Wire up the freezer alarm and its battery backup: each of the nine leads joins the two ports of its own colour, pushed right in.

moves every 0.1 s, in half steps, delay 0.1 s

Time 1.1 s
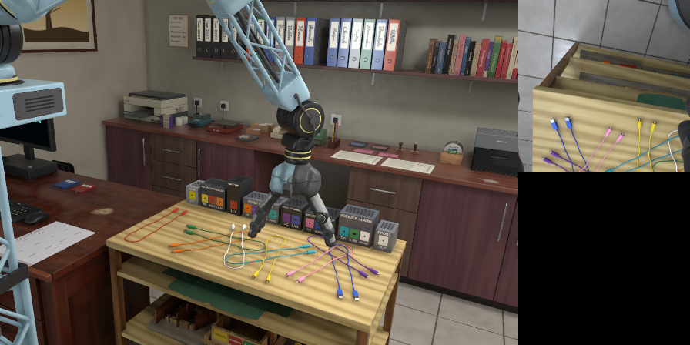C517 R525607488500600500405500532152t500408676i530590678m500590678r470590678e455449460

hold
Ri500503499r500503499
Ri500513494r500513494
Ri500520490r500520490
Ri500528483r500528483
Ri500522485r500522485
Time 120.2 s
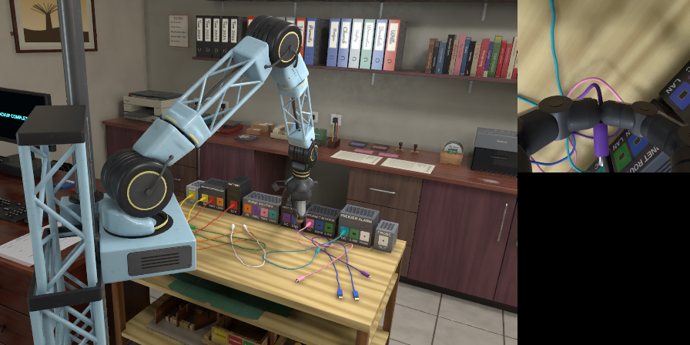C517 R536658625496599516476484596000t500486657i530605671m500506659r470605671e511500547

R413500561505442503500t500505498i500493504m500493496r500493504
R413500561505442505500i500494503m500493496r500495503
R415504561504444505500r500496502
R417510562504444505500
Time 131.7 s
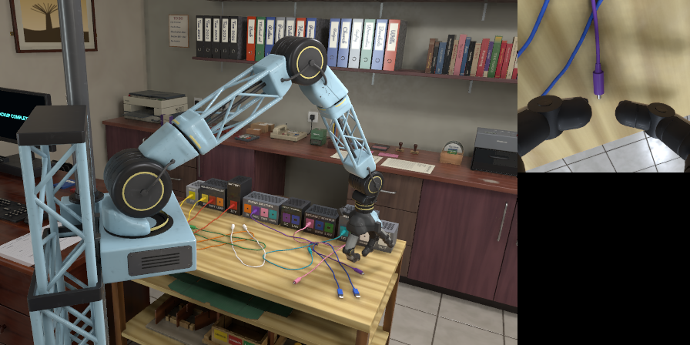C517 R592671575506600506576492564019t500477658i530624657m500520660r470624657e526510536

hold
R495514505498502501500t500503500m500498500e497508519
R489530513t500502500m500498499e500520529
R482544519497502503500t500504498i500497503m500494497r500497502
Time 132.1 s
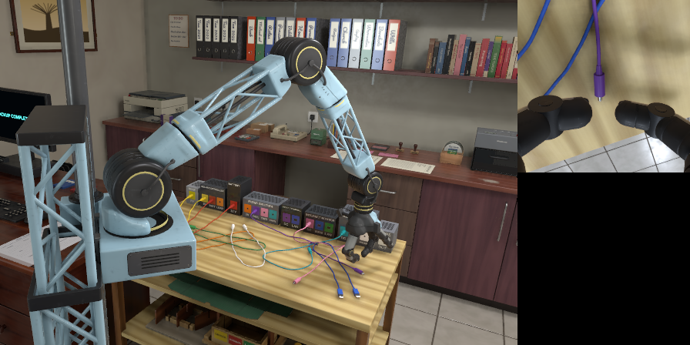C517 R591672576506600505577492564018t500478658i530624657m500519660r470624657e526510537

R484548517497502505500t500499500i500501500m500499500r500500499
R487548512t500502499i500499501m500496499r500499501
R494542508498500501500t500500501i500501499m500501502r500503498
R497530503t500501500m500499500r500501500
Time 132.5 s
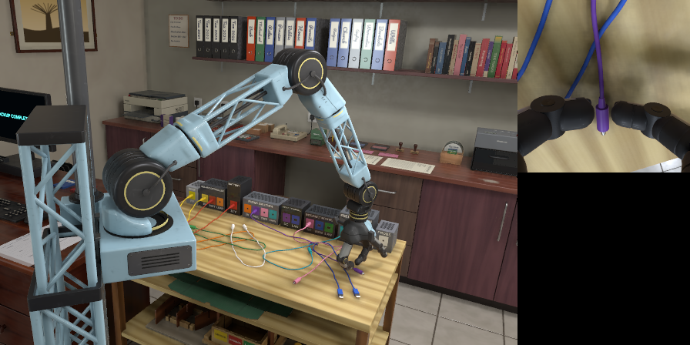C517 R588683579503600503577496563012t500480657i530622660m500516659r470624657e528519544

R498518501t500501501i500504496m500501501r500501499
R499510498
hold
Ri500505496m500501500
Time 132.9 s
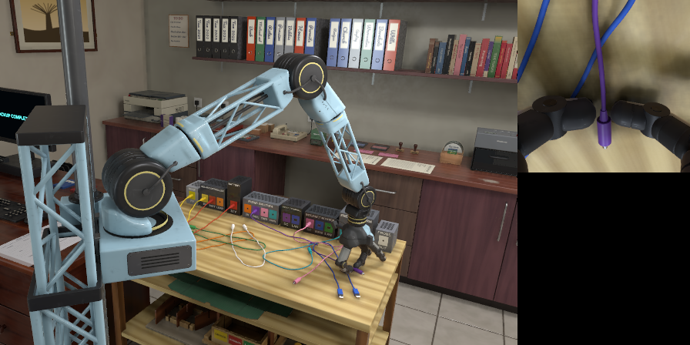C517 R588685579503600502577496563012t500481657i530622660m500516660r470625657e528521545

hold
Rt500501501i500502498m500498500
Rt500504501m500495500
hold
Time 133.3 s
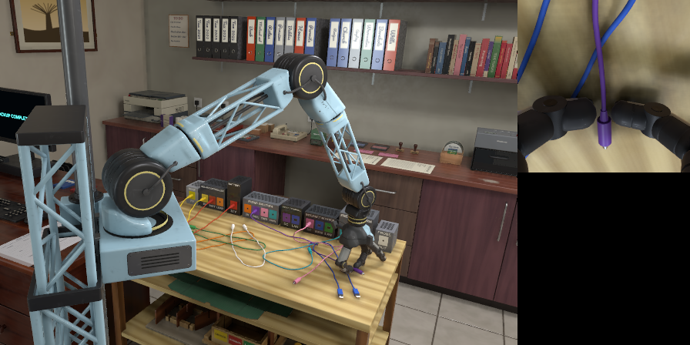C517 R588685579503600502577496563010t500482657i530625657m500515660r470625656e528521545

Rt500504501m500495500
Rt500504500m500495500
Rm500495500
Rt500500499m500498499r500499501
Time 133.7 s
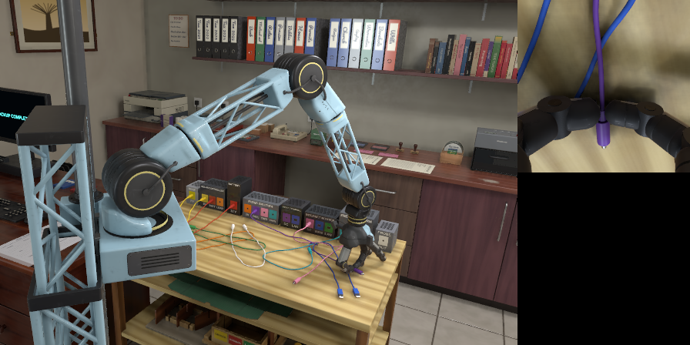C517 R588685579503600502577496563003t500485658i530625657m500511661r470625656e528521545

Rt500502499i500496503m500495497r500496504
Rt500505498i500493506m500492495r500493506
R501504502i500493506r500493506
R501502502i500492506r500492506
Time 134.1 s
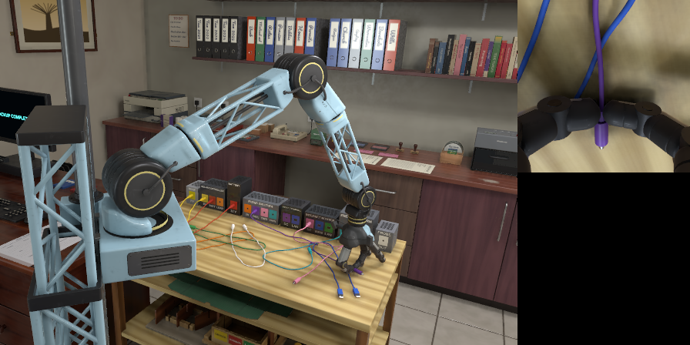C517 R588685579503600502577496563001t500485657i530619662m500509660r470619662e528521545

R501496502i500492506r500492506
R500488500i500492506r500492506
R500478500i500492505r500492505
R500470500i500492505r500492505
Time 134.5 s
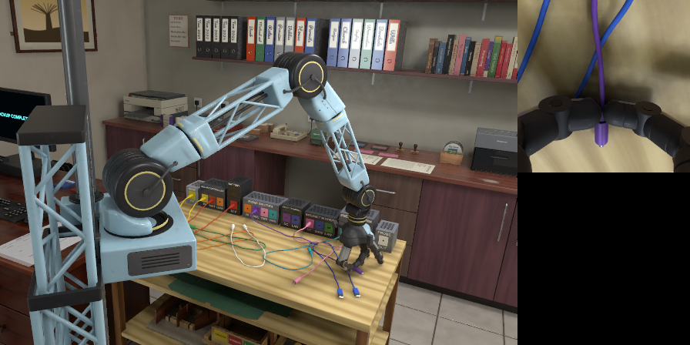C517 R588683579504600503577496563000t500486657i530610669m500509660r470610669e528519544

R500460500i500492505m500492496r500492505
R500456500i500492505r500492504
R500470500
hold
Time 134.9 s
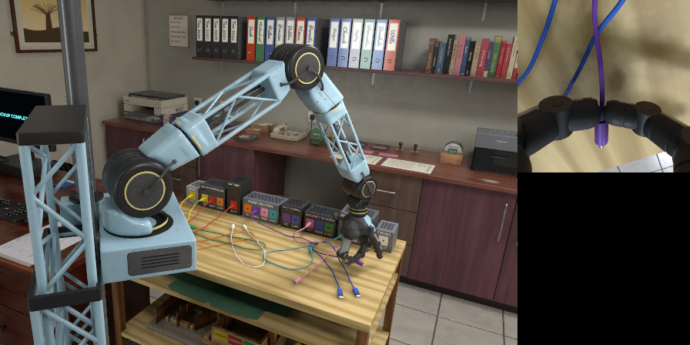C517 R588676579504600503577495563000t500486657i530600674m500509660r470600674e525514543

Ri500499500r500495502
hold
R498496501
R493484506500490500500i500498501r500498501
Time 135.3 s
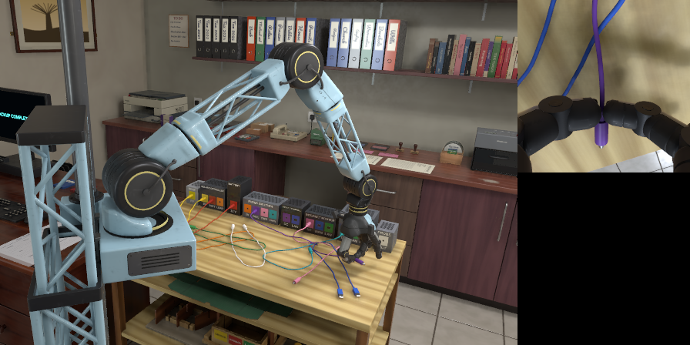C517 R588676579504600503577496563000t500486657i530599675m500509660r470596676e525514543

R487470514500480500500
R479460522500470500500
R469458529500462500500
R457460541502454499500
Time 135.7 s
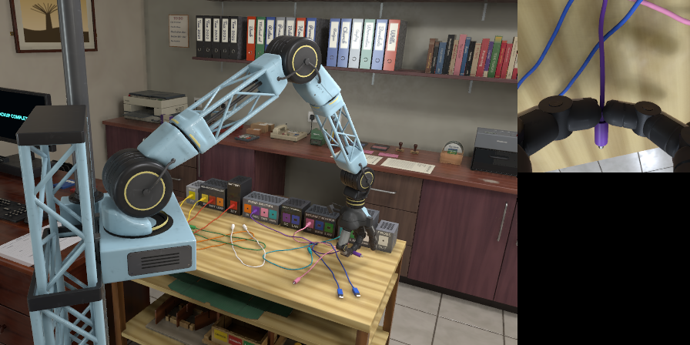C517 R585669583504600503566495575000t500486657i530597676m500509660r470595676e523510541

R447464550501448498500
R441474556499444498500
R437484559500442500500
R436492561502442499500
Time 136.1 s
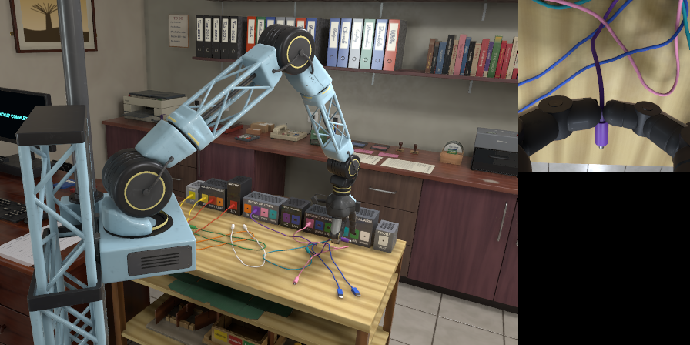C517 R572663595503600505528494596000t500486657i530597676m500509660r470594676e518503541

R435496559502442499500
R432498562502442499500
R434500564502442499500
R436500561502442499500
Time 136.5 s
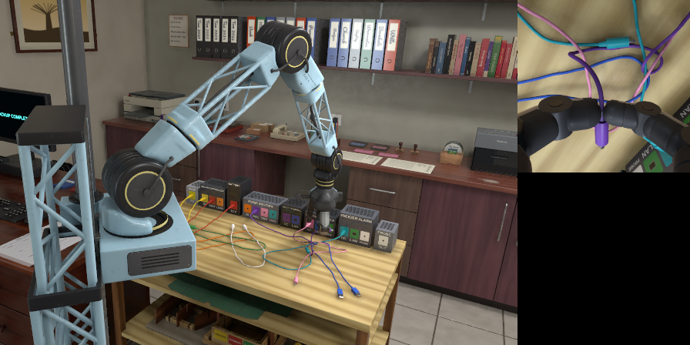C517 R560662606501600507492493599000t500486657i530597676m500509660r470594676e516502542

R435500559502442501500
R433500560502442501500
R436502561502442501500
R439504564502442501500
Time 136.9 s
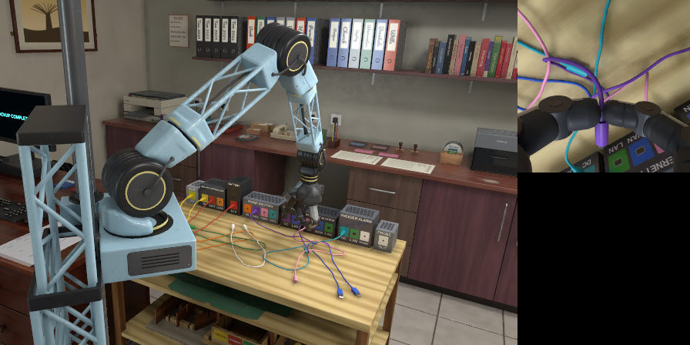C517 R547662619498600508451492587000t500486657i530597676m500509660r470594676e516504545

R441508564502444501500
R447516562502446501500
R452520559502450501500
R462524552502458501500
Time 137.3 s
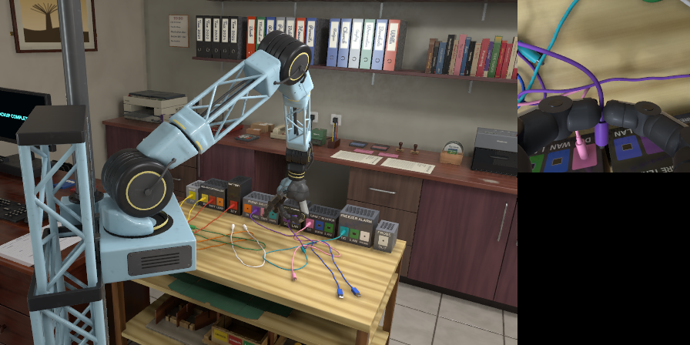C517 R534665633493599508419490557000t500486657i530597676m500509660r470594676e518512551

R473524545502466499500
R481528543502478499500
R482532540502486499500
R488530532
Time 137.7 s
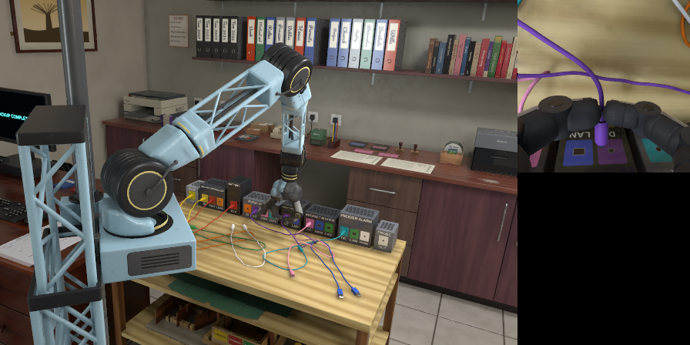C517 R529671642492599507409490541000t500486657i530597676m500509660r470594676e520520557

R496522522
R497510511
hold
hold
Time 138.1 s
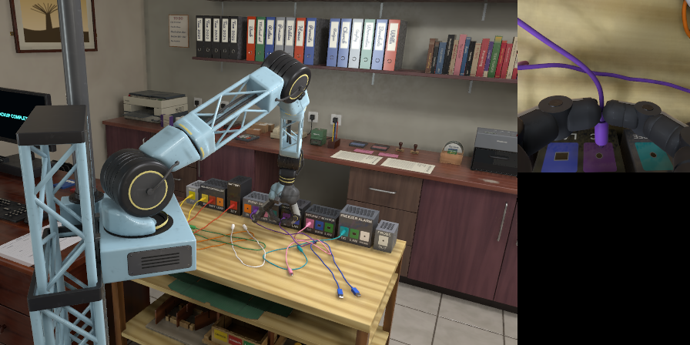C517 R528674645492599507409490540000t500486657i530597676m500509660r470594676e519523560

hold
R502500499
hold
R502500499
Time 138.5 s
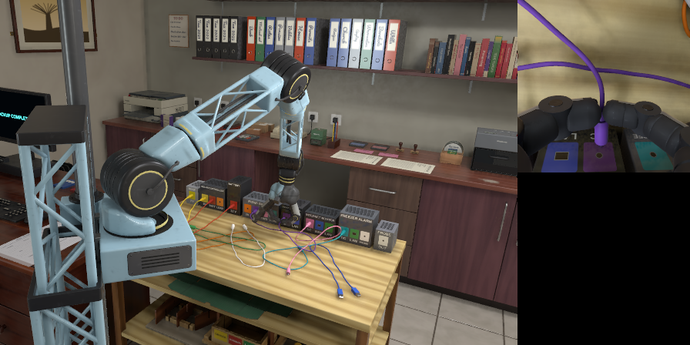C517 R528674645492599508409490541000t500486657i530597676m500509660r470594676e519523560

R502500499
hold
hold
hold
R505498509499498502500t500509495i500502498m500486491r500504498
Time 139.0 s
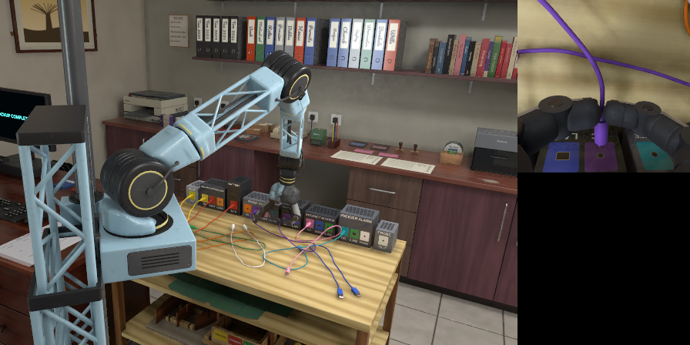C517 R528674645492599508409490541000t500486657i530597676m500509660r470594676e520523560

R509496516t500514492i500503498m500478485r500505498
R509500516499500502500t500517490i500501499m500474481r500503499
R506506513i500499501r500499500
R505510511t500516490i500497501r500497501
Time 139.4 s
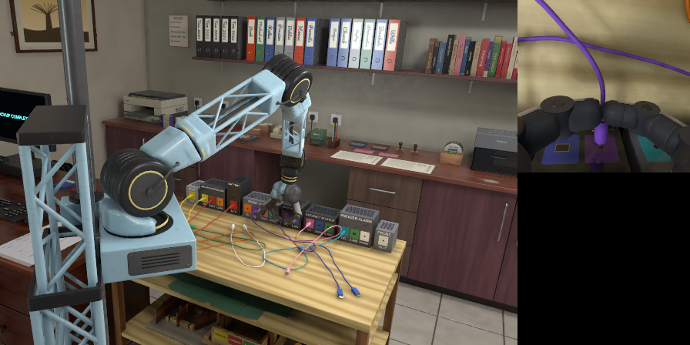C517 R530674648490599507409489540000t500487657i530598675m500509660r470598675e521526561

R507510511i500497501m500474481r500497501
R506506509498498501500
R504500507498496501500
R503498512498496501500
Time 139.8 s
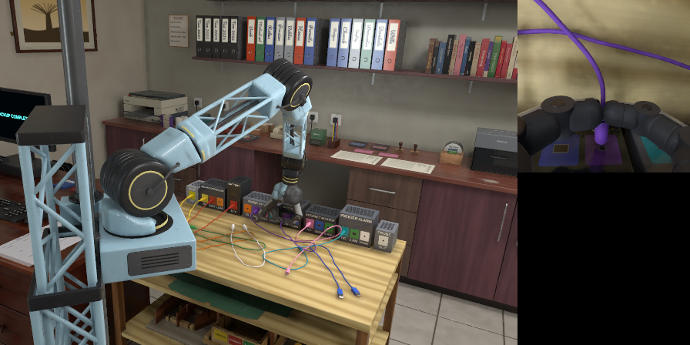C517 R531676650490599506409489540000t500488657i530595676m500509660r470595676e521529562

R504496514496496501500
R502496516
R503496520498496501500
R504496522
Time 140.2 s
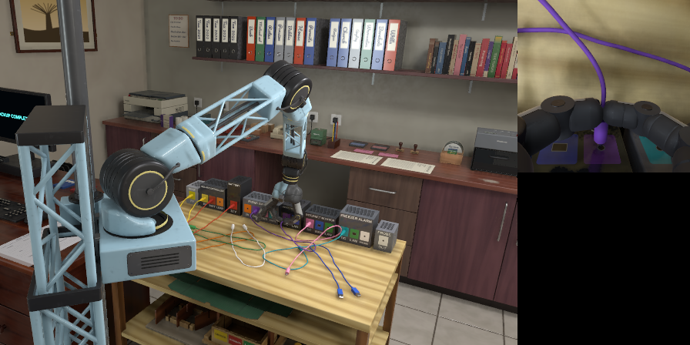C517 R530675650489599503408489538000t500487657i530595676m500509660r470595676e521530563

R507496525
R507496527502500499500
R508496529
R511496532
